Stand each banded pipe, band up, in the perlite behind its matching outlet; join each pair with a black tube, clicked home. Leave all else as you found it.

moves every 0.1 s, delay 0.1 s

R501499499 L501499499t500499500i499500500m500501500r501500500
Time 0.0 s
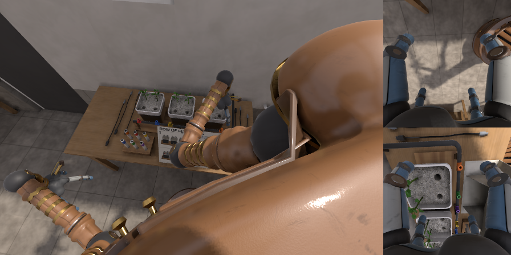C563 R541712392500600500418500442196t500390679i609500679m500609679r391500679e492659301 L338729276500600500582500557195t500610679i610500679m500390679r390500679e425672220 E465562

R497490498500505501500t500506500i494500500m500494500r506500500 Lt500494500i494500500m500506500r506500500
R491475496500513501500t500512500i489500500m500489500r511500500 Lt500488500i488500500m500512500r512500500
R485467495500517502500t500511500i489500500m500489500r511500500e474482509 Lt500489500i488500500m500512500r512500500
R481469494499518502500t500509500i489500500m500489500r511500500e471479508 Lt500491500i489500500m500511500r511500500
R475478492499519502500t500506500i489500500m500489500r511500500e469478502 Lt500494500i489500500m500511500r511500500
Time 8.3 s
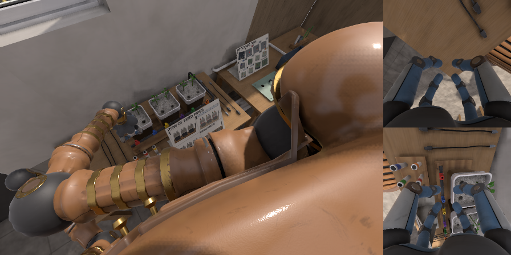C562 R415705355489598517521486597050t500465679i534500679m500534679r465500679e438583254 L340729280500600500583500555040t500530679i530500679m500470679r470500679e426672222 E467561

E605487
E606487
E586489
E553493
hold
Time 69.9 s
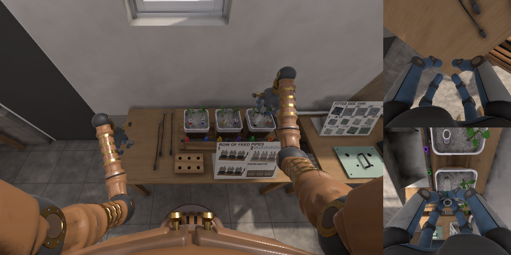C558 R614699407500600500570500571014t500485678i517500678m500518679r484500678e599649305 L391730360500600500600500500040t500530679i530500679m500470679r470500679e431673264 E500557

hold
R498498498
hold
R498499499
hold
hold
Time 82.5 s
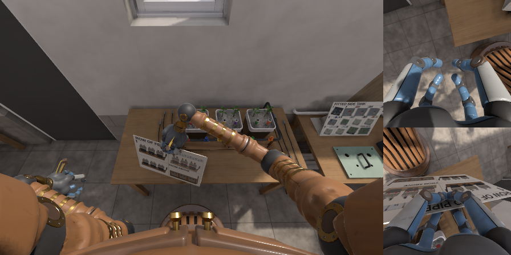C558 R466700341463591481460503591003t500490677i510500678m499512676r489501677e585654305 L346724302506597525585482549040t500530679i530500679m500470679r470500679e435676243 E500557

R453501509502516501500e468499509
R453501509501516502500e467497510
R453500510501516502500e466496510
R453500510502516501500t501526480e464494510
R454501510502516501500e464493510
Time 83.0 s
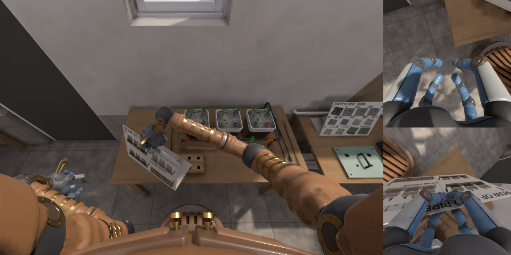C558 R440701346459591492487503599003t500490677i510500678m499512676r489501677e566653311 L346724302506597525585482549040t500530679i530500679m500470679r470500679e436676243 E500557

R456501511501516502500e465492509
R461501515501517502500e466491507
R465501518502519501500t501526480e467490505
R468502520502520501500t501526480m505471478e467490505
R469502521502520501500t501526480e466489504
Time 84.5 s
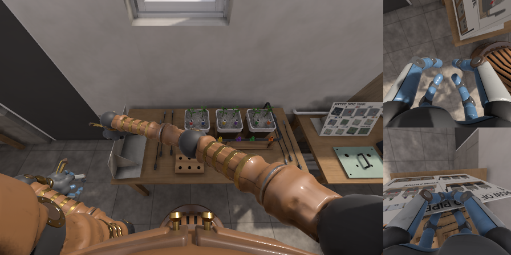C558 R387714374471591529573502568003t500490677i510500678m499512676r489501677e504628314 L347725301506597525585482549040t500530679i530500679m500470679r470500679e437676243 E500557

R514513502t502527480i466500473
R517509501t502527480
R519509501t502527480
R518510500t502527480r535493472
R516510500t502527480
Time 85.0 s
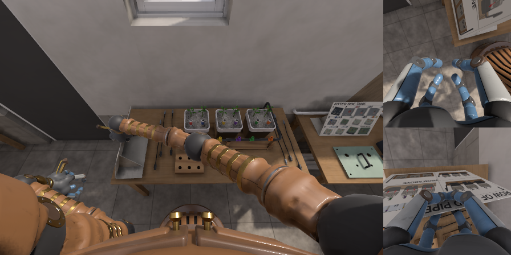C558 R394720375470590530573502568003t500490677i510500678m499512676r489501677e508633314 L346724302506597525585482549040t500530679i530500679m500470679r470500679e436676243 E500557

R515510500t502527480
R511508500t502527480m506471479
R507507500t502527480
Rt502527480m507471479
R502504500t502526480
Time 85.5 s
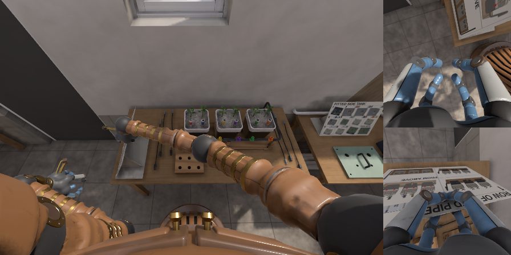C558 R399722375469590530573502568003t500490677i510500678m499513677r489502677e515638313 L346724302506597525585482549040t500530679i530500679m500470679r470500679e436676244 E500557

Rt502526480
Rt502527480
Rt501521486i474500481m504477485r528496480 L502501499499499500500
Rt500507496i490500495m502492496r510498495 L508510497495494501500
Rt500499500i501500500m500501500r499500500 L515519495490489501500
R501501499500500499500t500499500 L518524494488488502500
R502499499t500498499i502500499m501501499r499499499 L517523495488488502500
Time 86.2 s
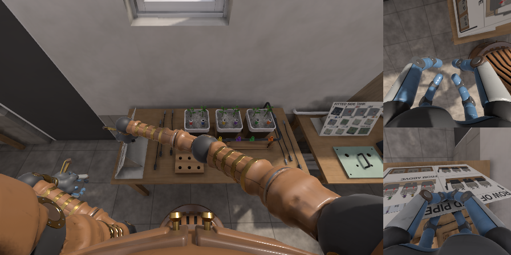C558 R399723375470590530573502568006t500489677i510500678m498514678r487502678e515638313 L349729300504598518581486557040t500530679i530500679m500470679r470500679e439676241 E500557

Rt500498499i502500499m501501499r499499499 L513517495491491502500
R502498499t500494500i507500500m501505500r495499500 L509509497495494501500
R503495499t500486501i516500501m502514501r486498500 L505504498
R505492499t500485502i515500501m502515501r486498501 L502501498499499500500
R510485499t500491501i510500501m501509501r490499501e511501506
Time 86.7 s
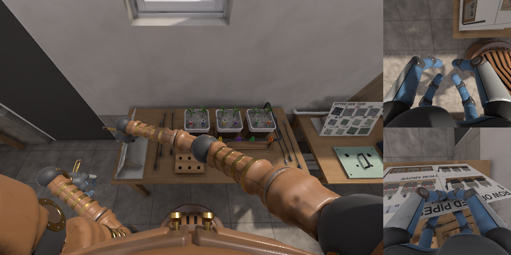C558 R400723375470591530573501568020t500481677i518500678m499520677r482501678e516638313 L355738298500600505572497570040t500530679i530500679m500470679r470500679e442676238 E500557

R514477500t500497501m500502501r496500501e517502508
R515469500e518502508
R514463499e516501508
R514461497500501500500e515501507
R515465493499502502500e516504503
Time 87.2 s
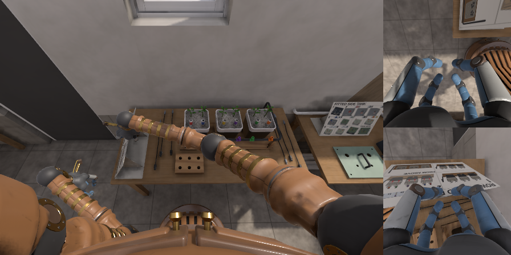C558 R406709375470590530573502568037t500472679i528500679m500528679r472500679e525640316 L355737298500600504571497570040t500530679i530500679m500470679r470500679e442676238 E500557

R523480487498506505500e525516492
R531496482497511508500e533528480
R534506480496514509500
R532509481496516510500
R528510481497517510500
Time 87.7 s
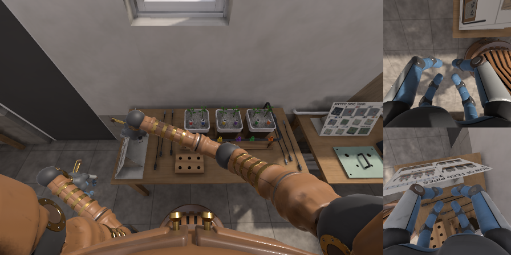C558 R419701368464588531581513557037t500472679i528500679m500528679r472500679e541652309 L355738298500600504571497570040t500530679i530500679m500470679r470500679e442676238 E500557

R526510481497517509500
R527510481498518508500
R529510480499518507500
R532511478501518505500e512522446
R534512477502517504500
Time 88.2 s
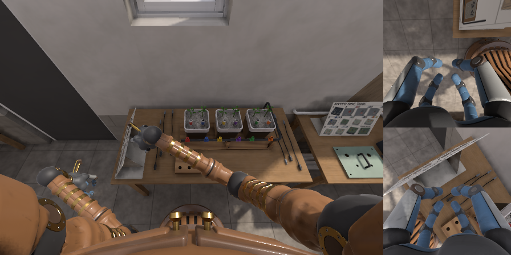C558 R433706359461583539591530527037t500472679i528500679m500528679r472500679e552668283 L354738298500600504571497570040t500530679i530500679m500470679r470500679e442676239 E500557

R534512477503514502500
R533512478505510500500
R532511480505507499500
R534511481505503498500e498501434
R536512481506500497500e503498439
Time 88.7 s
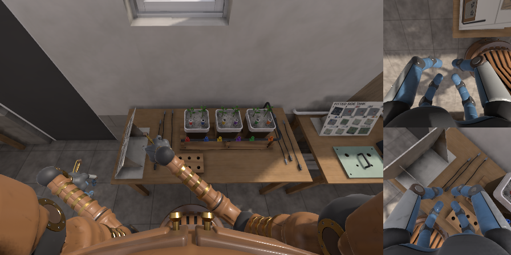C558 R451712348467579552594534509037t500472679i528500679m500528679r472500679e553676247 L354738299500600504571497570040t500530679i530500679m500470679r470500679e441676239 E500557

R539513480506497498500e509495441
R545514480505493499500e511491441
R550515479503490501500e513488444
R552515479501488504500e517487452
R553514480499488507500e521488463
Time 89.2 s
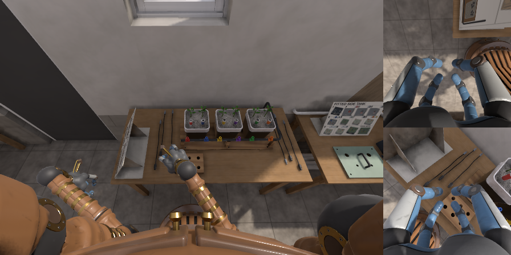C558 R473719338462575554593532520037t500472679i528500679m500528679r472500679e558672214 L354738299500600504571497570040t500530679i530500679m500470679r470500679e441676240 E500557

R553514481497490509500e523489472
R551514481496493510500e522490478
R547513481495497510500
R539512483496500509500
R525508488498501506500
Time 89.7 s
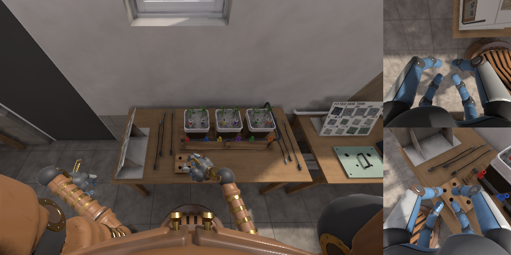C558 R500726328443569543582547532037t500472679i528500679m500528679r472500679e569666198 L354738299500600504572497570040t500530679i530500679m500470679r470500679e441676240 E500557

R513504493
hold
hold
R500500499
hold
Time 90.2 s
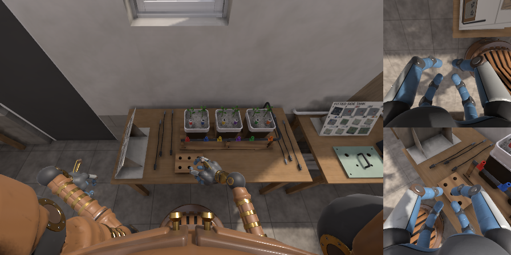C558 R507729325439567543580552531037t500472679i528500679m500528679r472500679e571664194 L354738299500600504571497570040t500530679i530500679m500470679r470500679e441676240 E500557

R501500499
R502500499 L502498499
R502500499
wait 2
B500499500
B501493500
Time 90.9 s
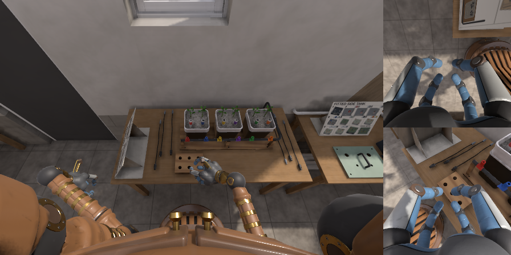C558 R507729325440567543580552531037t500472679i528500679m500528679r472500679e571664194 L354737299500600504571497570040t500530679i530500679m500470679r470500679e441676240 E500557

B501482501
R503500499500500501500 B502471501
B503461501
B504452501
L502499500 B504444502
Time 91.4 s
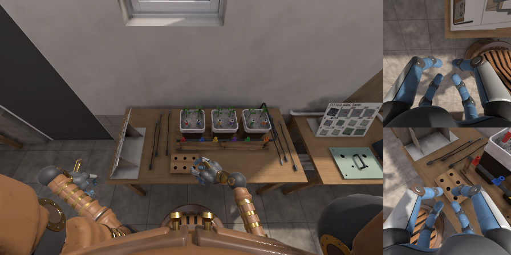C558 R509729325439567543580552530037t500472679i528500679m500528679r472500679e573664194 L356738299501600504572497570040t500530679i530500679m500470679r470500679e443676239 E500557

B504439502
B504436502
B505434503
B505435503
B504437502
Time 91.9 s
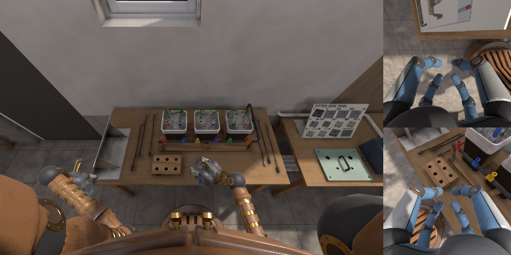C558 R507729324439567543579553531037t500472679i528500679m500528679r472500679e571664194 L354738299500600504572497570040t500530679i530500679m500470679r470500679e441676240 E500557

B504441502
B504447502
B503455501
B502464501
B502474501
